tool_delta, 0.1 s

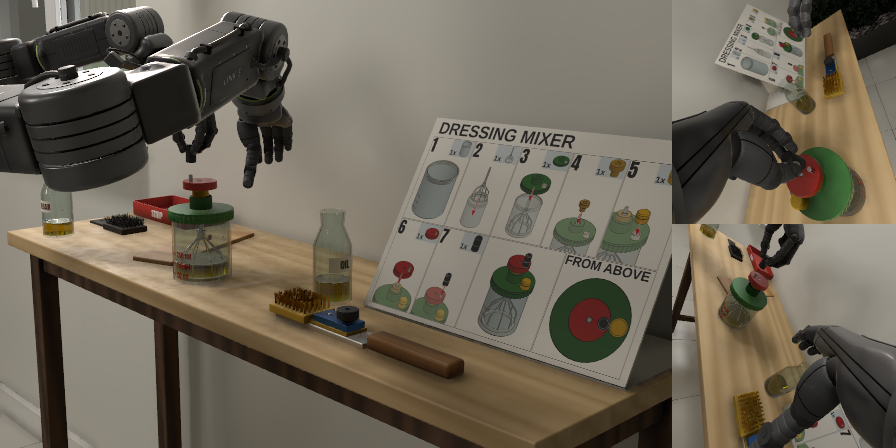R -103 185 1166, 1 100 10, 5 -10 99, 81, tips 13 -25 94, 17 104 95, 3 104 96, -11 105 93, -24 99 76. L -225 178 1405, 0 100 -1, -95 0 31, 9, tips 13 -28 104, 20 -49 105, 6 -50 105, -9 -35 47, -18 -35 43. Base. Camera 394, 0 21 98, 100 -1 0

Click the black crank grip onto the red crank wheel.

R500500500i500500500r500500500l500501499 L500500500500500500491t501490496i499505498m500505498r500500500l500500500 B500500500
